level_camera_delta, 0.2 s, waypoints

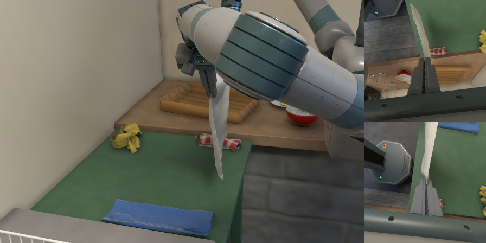R 142 323 1230, -8 95 -30, -96 1 28, 2. L 67 328 967, 17 82 55, -96 1 28, 2. Base. Camera 694, -2 39 92, 100 4 0

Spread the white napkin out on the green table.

R537512490500500501498 L536512488493500494498 B500500500
